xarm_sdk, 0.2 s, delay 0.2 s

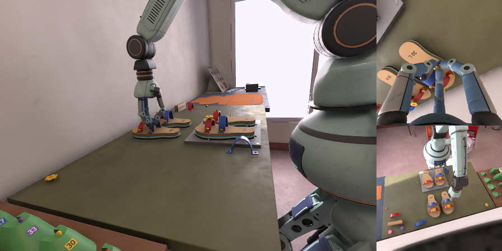R 523 -20 75, 1 0 -100, 94 33 1, 11, tips 0 -14 146, 10 6 145, -13 8 146. Base. Camera 161 571 254, 33 -90 -29, -94 -32 -8
arm.set_servo_cartesian([523.2, -19.7, 75.2, 179.2, 0.2, 109.2])
arm.set_gripper_position(65)
arm.move_thumb(0.0, -13.9, 145.9)
arm.move_index(10.2, 5.6, 144.9)
arm.move_middle(-12.6, 7.9, 146.0)
base.move(0.0, 0.0, 0.0)

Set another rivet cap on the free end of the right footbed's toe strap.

arm.set_servo_cartesian([433.4, -75.4, 80.9, 179.8, 0.1, 113.6])
arm.set_gripper_position(47)
arm.move_thumb(0.0, -12.3, 144.9)
arm.move_index(10.3, 5.4, 144.8)
arm.move_middle(-10.4, 5.5, 144.9)
